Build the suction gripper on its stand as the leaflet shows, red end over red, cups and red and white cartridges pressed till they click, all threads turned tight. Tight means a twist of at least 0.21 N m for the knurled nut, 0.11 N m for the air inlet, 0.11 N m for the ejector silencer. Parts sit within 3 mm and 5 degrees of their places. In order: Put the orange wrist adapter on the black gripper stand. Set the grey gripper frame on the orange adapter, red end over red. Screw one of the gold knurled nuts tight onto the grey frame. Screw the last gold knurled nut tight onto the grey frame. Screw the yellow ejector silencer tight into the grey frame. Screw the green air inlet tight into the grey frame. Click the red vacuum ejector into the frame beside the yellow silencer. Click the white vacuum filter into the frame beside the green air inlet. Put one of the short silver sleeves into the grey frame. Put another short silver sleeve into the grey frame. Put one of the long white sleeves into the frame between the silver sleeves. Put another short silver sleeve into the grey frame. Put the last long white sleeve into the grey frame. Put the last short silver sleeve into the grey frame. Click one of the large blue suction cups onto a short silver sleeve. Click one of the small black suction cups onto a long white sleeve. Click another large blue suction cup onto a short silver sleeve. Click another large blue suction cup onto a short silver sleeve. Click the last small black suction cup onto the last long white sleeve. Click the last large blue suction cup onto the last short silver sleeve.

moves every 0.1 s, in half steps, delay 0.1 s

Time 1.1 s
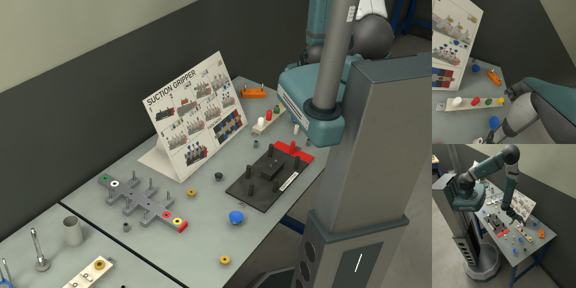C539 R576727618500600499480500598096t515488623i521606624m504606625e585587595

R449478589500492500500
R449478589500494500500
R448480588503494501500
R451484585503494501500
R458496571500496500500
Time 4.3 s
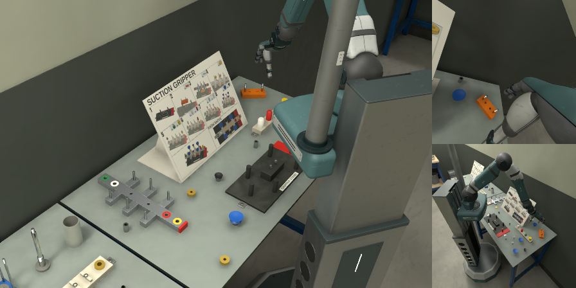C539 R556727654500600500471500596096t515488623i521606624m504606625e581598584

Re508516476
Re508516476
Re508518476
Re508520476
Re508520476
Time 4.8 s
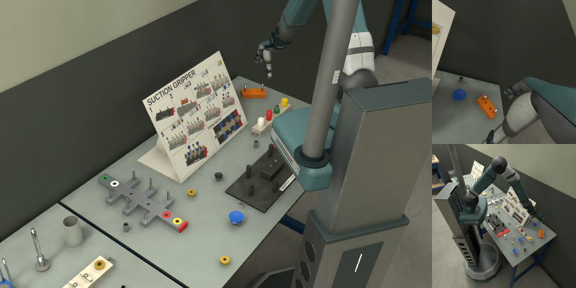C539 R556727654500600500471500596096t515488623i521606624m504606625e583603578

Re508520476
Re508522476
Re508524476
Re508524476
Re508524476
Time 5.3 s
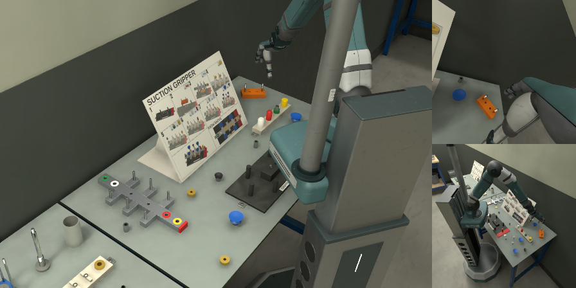C539 R556727654500600500471500596096t515488623i521606624m504606625e586609571

Re506526477
R500500500e506526477
Re507526478
Re507526478
Re507528478
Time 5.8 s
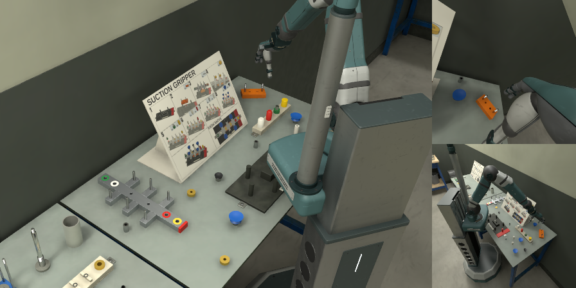C539 R556727654500600500471500596096t515488623i521606624m504606625e588616564

Re506528479
Re506524484
R500502500e504520488
Re503516491
Re503514491
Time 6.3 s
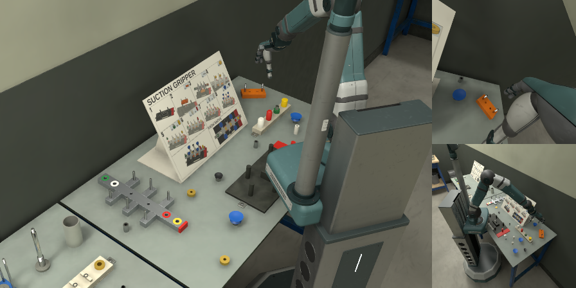C539 R556727654500600500471500596096t515488623i521606624m504606625e589622559

Re503512493
Re501512494
hold
hold
Re501504497
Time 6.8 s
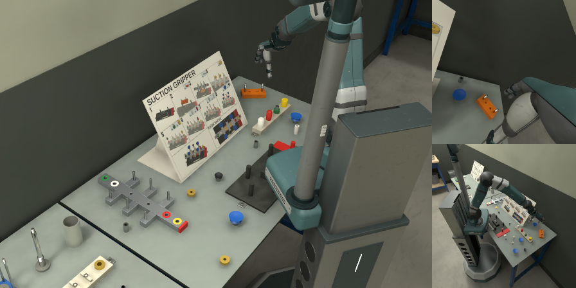C539 R556727654500600500471500596096t515488623i521606624m504606625e590625557

hold
hold
hold
hold
Re501506497
hold
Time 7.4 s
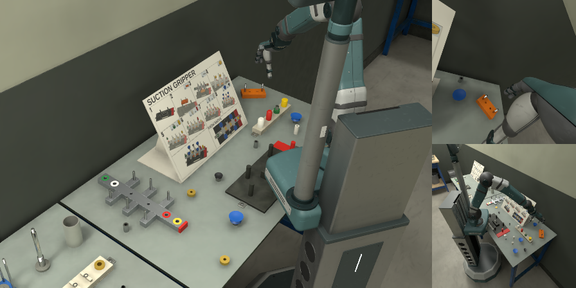C539 R556727654500600500471500596096t515488623i521606624m504606625e590626557

Re501510494
hold
Re501510494
hold
Re502508496
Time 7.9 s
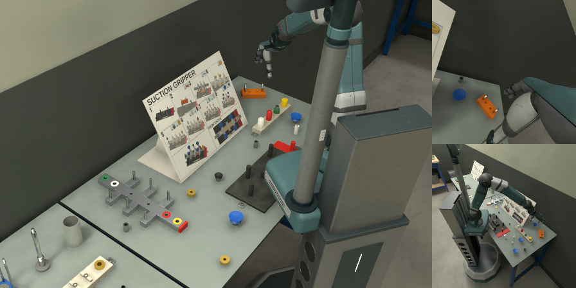C539 R556727654500600500471500596096t515488623i521606624m504606625e590628556

hold
Re502508496
hold
hold
hold
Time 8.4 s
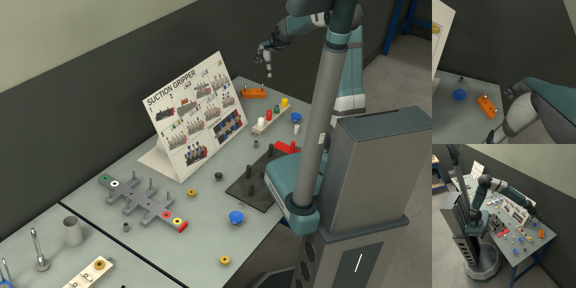C539 R556727654500600500471500596096t515488623i521606624m504606625e591630555

hold
hold
R498504511499502503500t500508501i500493501m500492500
R497510524499506503500t500512501i500488501m500488500
R496528534499508506500t500512501i500486501m500488500
R496544541500512507500t500505500i500496500m500495500
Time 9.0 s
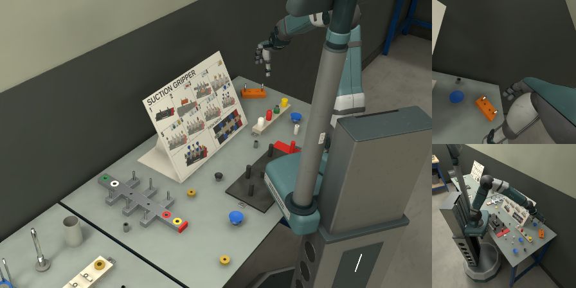C539 R555729657498600500473500596085t515497624i521596626m504598625e590631557

R497556545498512508500t500505500i500496500m500495500
R496562551498514508500t500505500m500499500
R496562551498514508500t500514501i500491501m500496500
R495560547500512507500t500505500i500498500m500498500
R496552537502510506500t500498500i500501500
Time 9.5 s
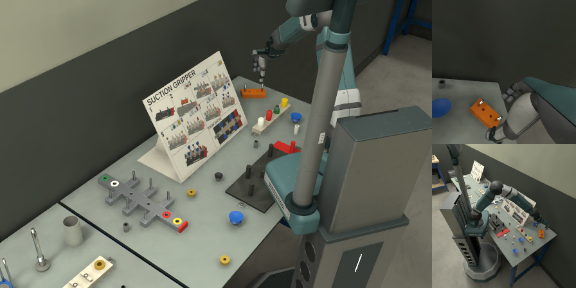C539 R554744670491600498485501599066t515508625i521588626m504592625e586640572

R497542528501508504500
R499532517
R500522507501502502500
R501512502
hold
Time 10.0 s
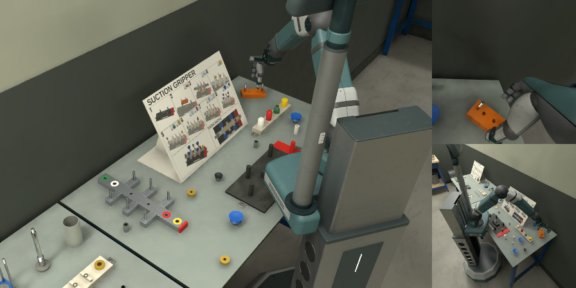C539 R553754676487599498490500600072t515504625i521590626m504591625e584648581

R500500500
hold
R500502500t500504500i500497500m500495500
R497514499
R496530501500498500500i500497500m500495500
R494542499t500504500i500497500m500495500
R494544499i500497500m500495500
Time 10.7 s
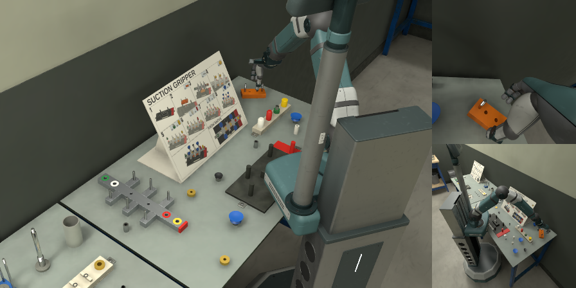C539 R552757676488599499490500599065t515507625i521588626m504586625e584649583

R494538499t500504500i500497500m500495500
R494530499500498500500t500504500i500496500m500495500
R497522499t500504500i500496500m500495500
R500514500t500504500i500496500m500495500
Rt500504500i500496500m500495500
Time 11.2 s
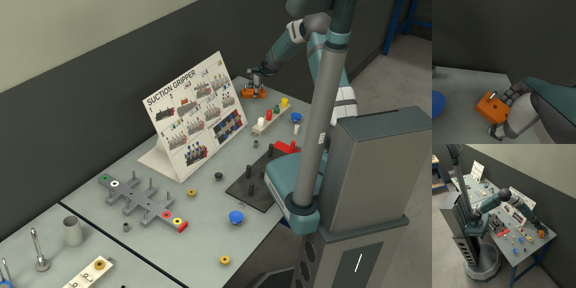C539 R551767675488599498489500599053t515512625i521582626m504579625e582654587

Rt500504500i500495500m500495500
Rt500504500i500495500m500500499
Rt500504500i500494500m500501500
Rt500504500i500494500m500502500
Rt500500499i500494500
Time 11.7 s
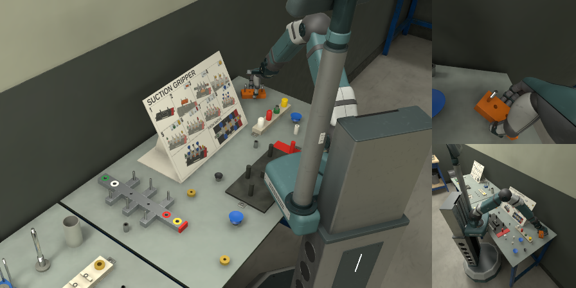C539 R551767675488599498489500599043t515517625i521576626m504576625e582655587

Rt500505499i500496499m500498500
Rt501513498i500491498m500495499
Rt502522496i500488497m500493498
Rt502522495i499487497
Rt502522495i499485497m500493499
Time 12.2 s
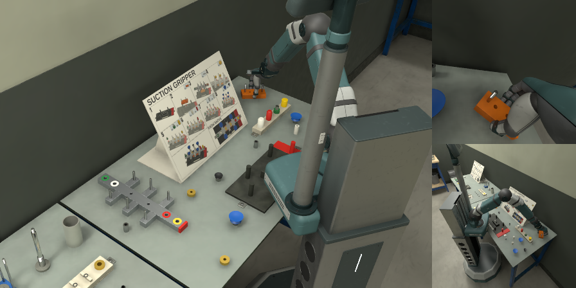C539 R551768675488599498489500599039t515520624i521573626m504574625e582655587

hold
R500496500
R500480500i500485496m500493498
R501460497
R510442486500502500500
R523434473
R538436456500504500500
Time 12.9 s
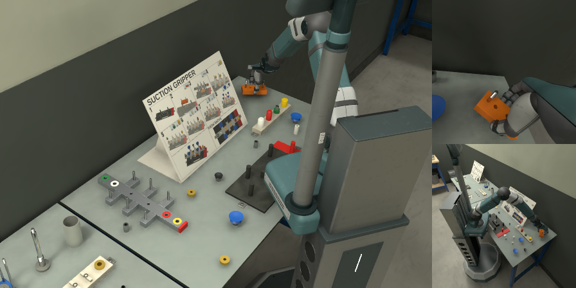C539 R552760674488599498489500599038t515519624i521573625m504573625e583650583

R551444439500506500500
R557448431500508500500
R559448430497508499500
R559450430497508499500
R560450431498510501500
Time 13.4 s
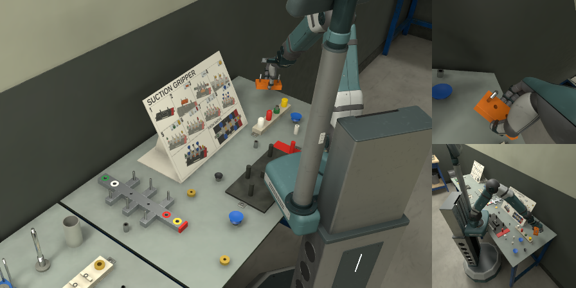C539 R565745658487599500495500600038t515519624i521573625m504573625e591635565

R560450431498510501500
R560450431497510499500
R558452432497510499500
R554454437499510498500
R548462446499510498500
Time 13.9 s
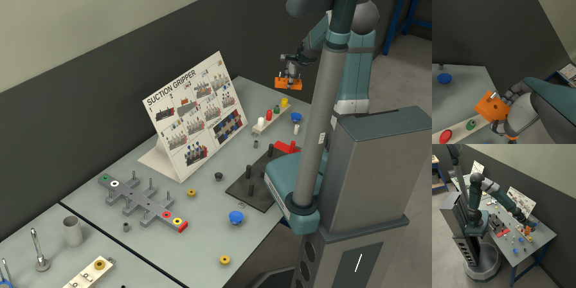C539 R580732639487599501505500600038t515519624i521573625m504573625e598625541

R539474454497510499500
R529490468
R521502481499504498500
R510504493
R503500498
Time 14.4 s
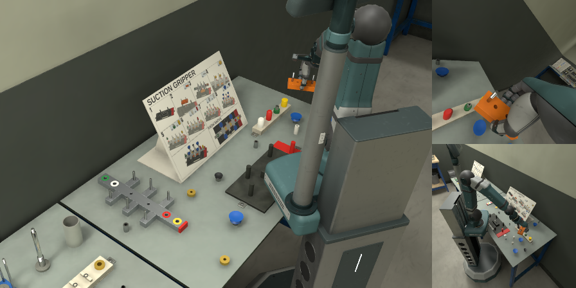C539 R589727628487599501512500599038t515519624i521573625m504573625e600624527

hold
hold
hold
B500500504
B500500512
B500500521
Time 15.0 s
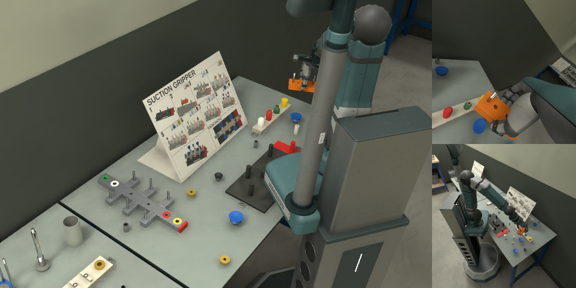C539 R589727628488599501511501599038t515519624i521573625m504573625e600624527

B500500529
B500500536
B500500543
R499498498 B500500550
B500500557
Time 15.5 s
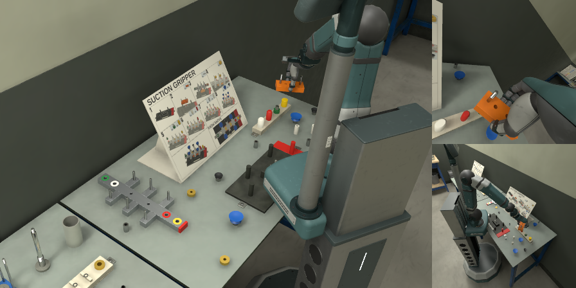C539 R575727625488599499500501600038t515519624i521573625m504573625e598624526

R497498499500500500500 B500500563
B500500568
B500500572
B500500575
B500500579
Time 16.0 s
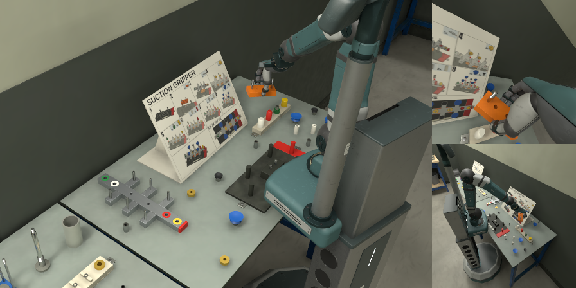C539 R548727615488599496475501597038t515519624i521573625m504573625e594624524

B500500581
B500500582
B500500582
B500500581
B500500580
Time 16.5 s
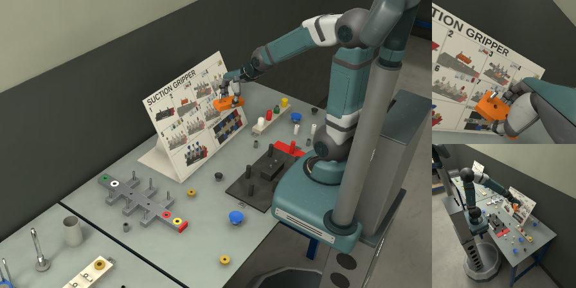C539 R518727592490599493447501585038t515519624i521573625m504573625e590624520

B500500578
B500500575
B500500571
B500500566
B500500561
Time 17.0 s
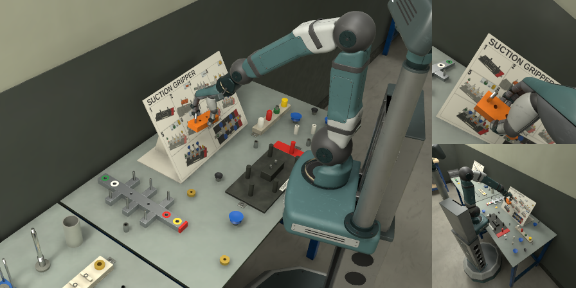C539 R498727564492599490425501566038t515519624i521573625m504573625e588624515

B500500555
B500500548
R501500502 B500500541
B500500533
B500500525
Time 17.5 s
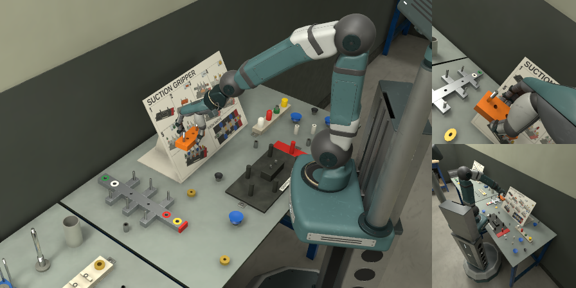C539 R489727542494599489413501549038t515519624i521573625m504573625e587624512

B500500517
R501498502 B500500509
B497500503
R500498500 B489500500
B477500499
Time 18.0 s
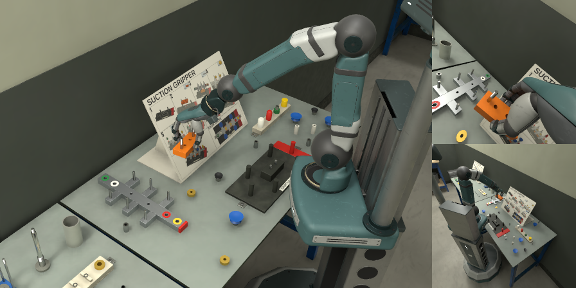C539 R488727535495599489410501544038t515519624i521573625m504573625e587624511

B465500499
B455500500
B447500500
B441500500
B437500500
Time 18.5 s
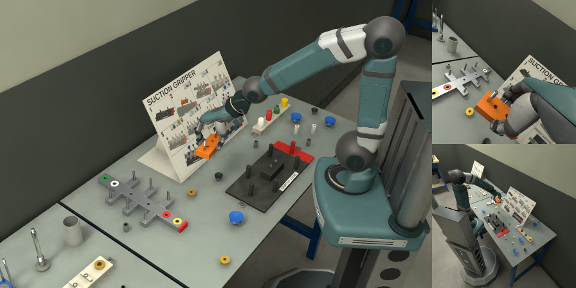C539 R508727534495599489410501544038t515519624i521573625m504573625e607624510

B436500500
B438500499
B441500499
B447500500
B455500500
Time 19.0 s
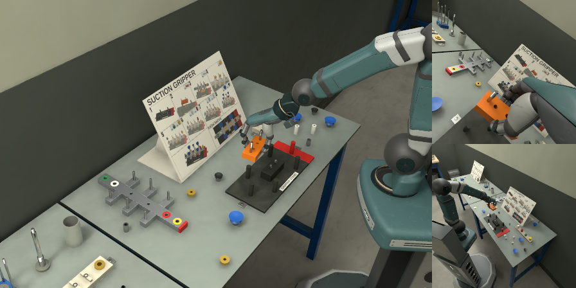C539 R543727534495599489411501545038t515519624i521573625m504573625e641624509

B465500500
B477500500
B489500500
hold
hold
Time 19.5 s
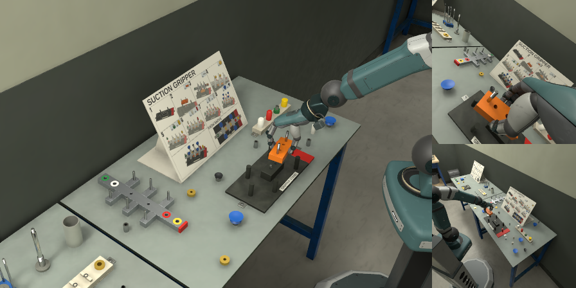C539 R560727533495599489411500545038t515519624i521573625m504573625e658624508

hold
hold
R500502514500504500500
R500510529500506500500
R501530540502508499500
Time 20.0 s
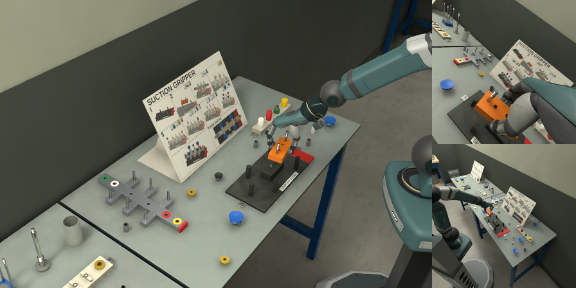C539 R559727534495599489411501546038t515519624i521573625m504573625e657624509

R499550549502510499500
R499562556500512500500
R501564559500514500500
R502558549502510499500
R501550538502506499500
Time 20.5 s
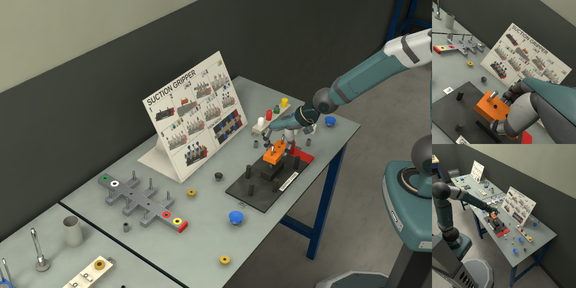C539 R559741547495599489416501555038t515519624i521573625m504573625e644625515

R503538522
R504526509500502500500
R503512505
hold
hold
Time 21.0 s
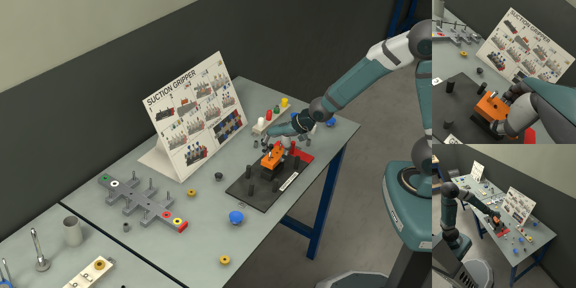C539 R559750552495599490418502557038t515519624i521573625m504573625e636628520

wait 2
R500500500
R500504500
R500508500
R501510502
R503510501
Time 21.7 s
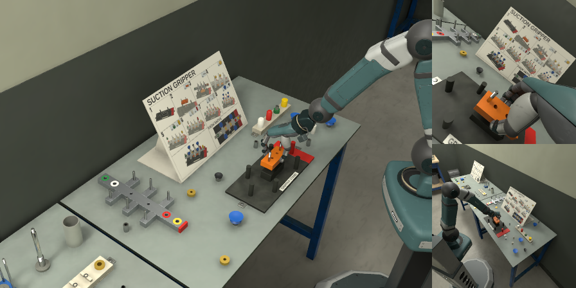C539 R559751552495599490418502557038t515519624i521573625m504573625e635629520

R500508500
R500508500
R500510500
R500510500
R500510500
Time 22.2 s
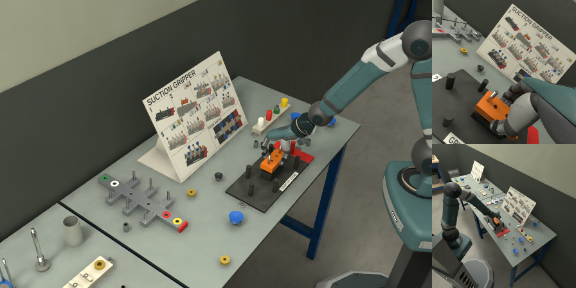C539 R559754552495599490418502557038t515519624i521573625m504573625e632630522

R500510500
R500510500
R500510500
R500508500t503522495i498485497m501493497
hold
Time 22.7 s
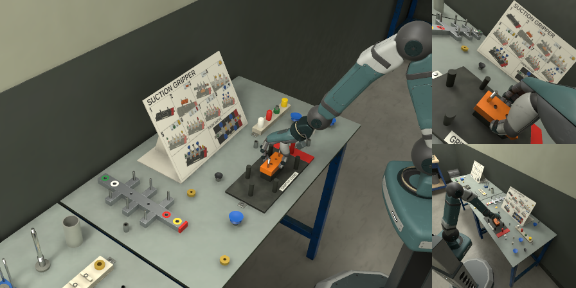C539 R559758552495599490418502557038t515519624i521572625m504573625e630631523

R503504501500500500500
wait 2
R500502500t502515497i500491498m500496499
R500500500t500503500i500498500m500499500
R501500502t500498500i500502500m500502500
R501500502t500496500i500503500m500504500
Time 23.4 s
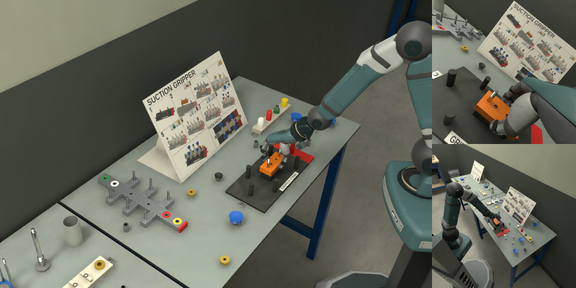C539 R559758552495599490418501557040t516518625i520573626m505574625e630631523

Rt500494500i500507500m500507500
Rt500486499i500516499m500514500
Rt500489500i501513500m500511501
Rt500493500i501508500
Ri501501500
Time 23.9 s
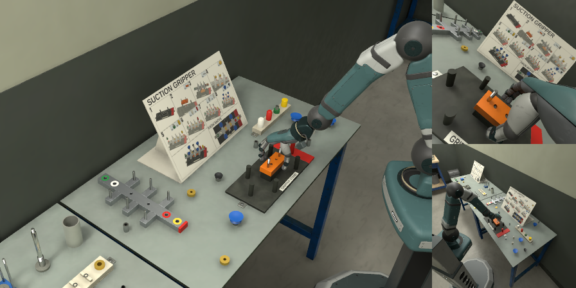C539 R559758552495599490418501557067t516506624i521589625m505587625e630631523

R500492500t500493500i500507500m500508500
R500474500t500483499i500513500m500518500
R493462493500498500500
R472464473499488496500i500509498
R451476451499480491500i500505498
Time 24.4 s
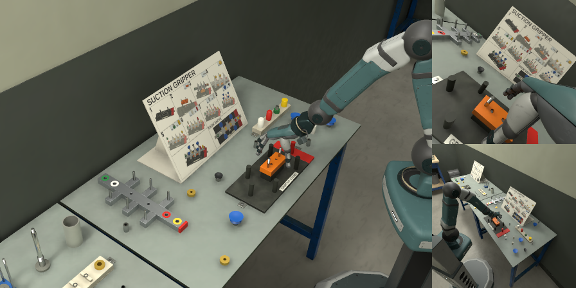C539 R558752551495599490417502556096t515490623i521602625m504604626e633629521

R435486435498476489500i500503499
R427492426499474488500
R423496421499472488500
R422498420499474488500
R424498419499474488500
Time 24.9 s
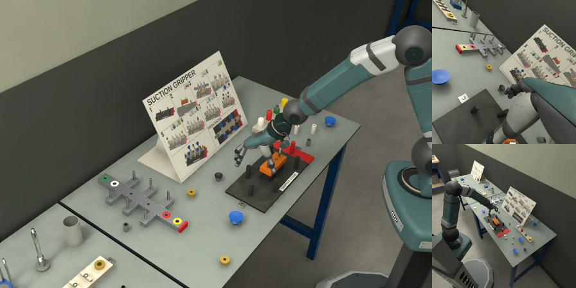C539 R540749534509599490407512534096t515488623i521605624m505606626e626631517

R424498419499474488500
R422498420499476488500
R424498419501478490500
R425498420501478490500
R425498420501480490500
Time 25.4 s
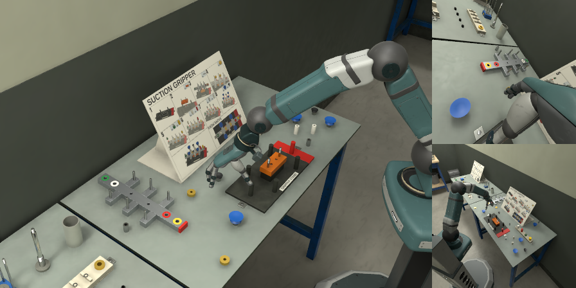C539 R519748513522597494403523512096t515488623i521606624m505606626e611640512

R425498420502480489500
R426498422502480489500
R430498424502482492500
R434500431502484492500
R445504443502488492500
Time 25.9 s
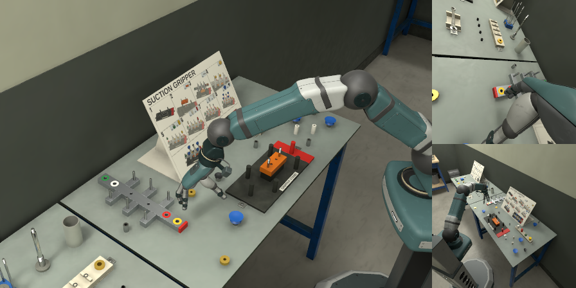C539 R500747493534594501406534495096t515488623i521606624m505606626e594656504

R458508456501490494500
R473512470
R484512484500498500500
R493508493
hold
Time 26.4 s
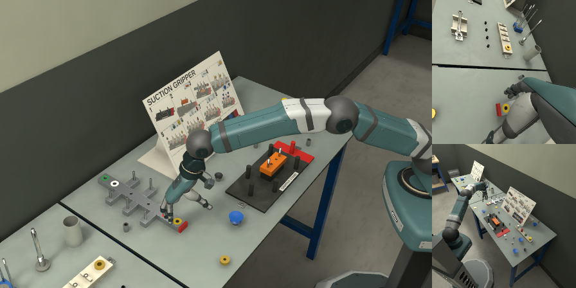C539 R492750484538593504408538489096t515488623i521606624m505606626e584672499

hold
R500514500
R500532500
R500544500
R501546502
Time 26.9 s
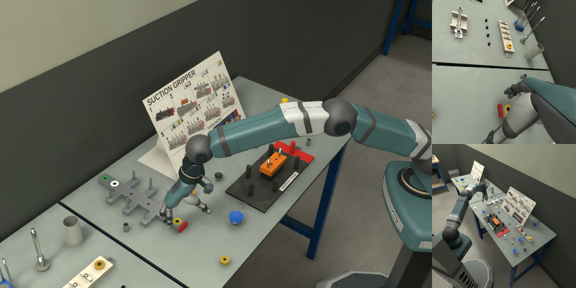C539 R491755484537593504408538490096t515488623i521606624m505606626e584674498

R501540502
R501528502
R506512506
R512504514
R515500519500502500500
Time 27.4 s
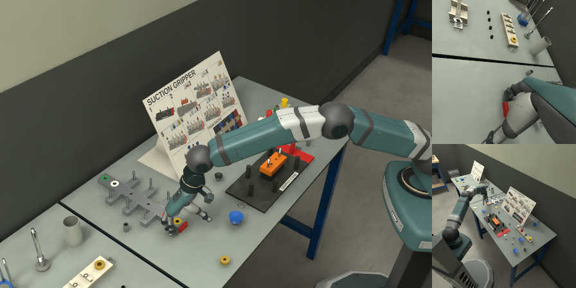C539 R492763485537593504408538490096t515488623i521606624m505606626e583676499

R517500522500504500500
R521500527500506500500
R523500530m498499500
R521498532500504500500
R519500533500506500500
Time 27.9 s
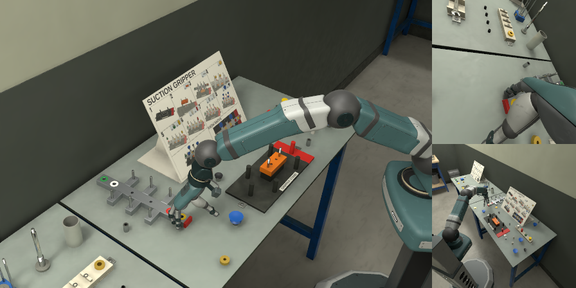C539 R497763491537593503407537492096t515488623i521606624m505608625e586669501

R519500535500506500500m498498500
R518500534500506500500m498497500
R517498532499506498500
R514498532499506498500
R510500529500506500500m498497501
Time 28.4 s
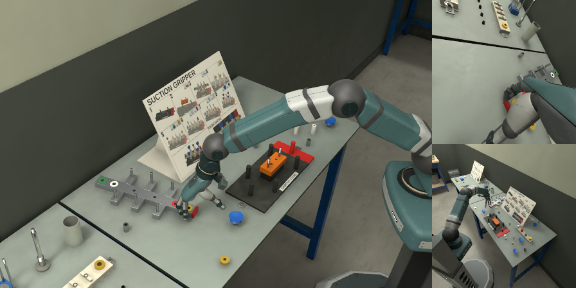C539 R502763499537593501407537497096t515488623i521606624m504607625e588664505

R509500525500504500500
R507500522
R507500517500502500500
Rm499499500
R501500504
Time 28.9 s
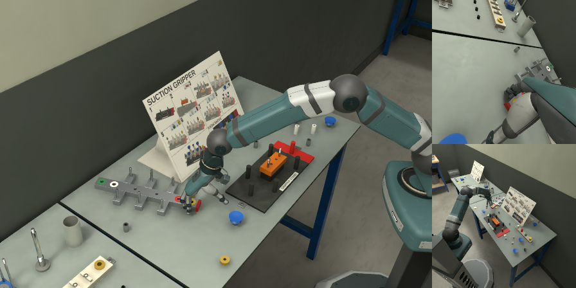C539 R504763504537593500407537500096t515488623i521606624m503606625e590662508

hold
hold
R504482507500502500500t500509501i500495501m500494500
R512464514500504500500i500488501m501488500
R529462533500508500500t500508501i500491501
